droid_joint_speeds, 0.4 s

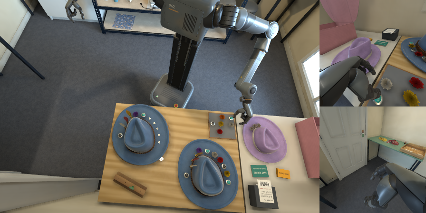R joints -49 55 57 102 93 -65 18, 294 -669 1131, 25 44 -86, 77 -63 -10, 31, tips 17 14 123, 26 79 125, 6 44 75, -13 40 67. L joints -51 58 3 107 2 -29 127, 324 581 905, 45 -21 -87, -25 -96 10, 25, tips 16 -18 123, 26 -74 125, 6 -44 75, -13 -40 67. Torso joints 800. Base. Camera 912 257 1963, -36 -16 -92, -48 88 4

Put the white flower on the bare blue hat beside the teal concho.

[0.00, 0.00, 0.00, 0.00, 0.00, 0.00, 0.00, 0.67, 0.000, 0.000, 0.000, 0.000, 0.000, 0.000, 0.000, 0.000, 0.000, 0.000, 0.000, 0.000, 0.04, -0.01, -0.02, -0.01, 0.00, -0.02, 0.00, 0.74, 0.000, 0.000, 0.000, 0.000, 0.000, 0.000, 0.000, 0.000, 0.000, 0.000, 0.000, 0.000, 0.000, 0.000, 0.000, 0.000]
